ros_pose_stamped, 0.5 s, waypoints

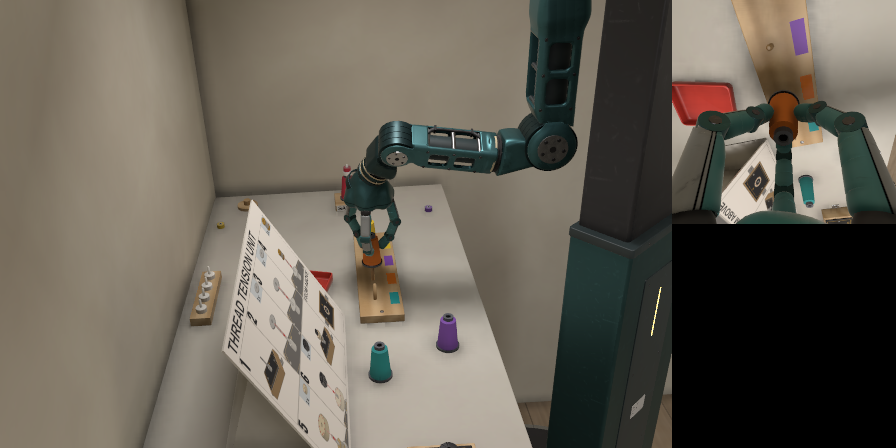R 314 196 103, 0 0 -100, -99 -11 0, 25, tips 0 -21 152, 18 10 152, -17 10 152. Base. Camera -592 1023 822, 68 -55 -48, -66 -75 -6
pose: {position: {x: 0.3144, y: 0.1963, z: 0.1029}, orientation: {x: 0.744, y: -0.668, z: 0.001, w: 0.001}}
gripper: {position: 0.0247}
thumb: {thumb_x: 0.0000, thumb_y: -0.0212, thumb_z: 0.1519}
index: {index_x: 0.0179, index_y: 0.0103, index_z: 0.1518}
middle: {middle_x: -0.0174, middle_y: 0.0100, middle_z: 0.1516}
base: {forward: 0.0000, left: 0.0000, turn_left: 0.000}

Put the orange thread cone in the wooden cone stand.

pose: {position: {x: 0.3144, y: 0.1960, z: 0.0715}, orientation: {x: 0.744, y: -0.668, z: 0.001, w: 0.001}}
gripper: {position: 0.0098}
thumb: {thumb_x: 0.0000, thumb_y: -0.0069, thumb_z: 0.1453}
index: {index_x: -0.0009, index_y: 0.0000, index_z: 0.1414}
middle: {middle_x: 0.0001, middle_y: -0.0001, middle_z: 0.1421}
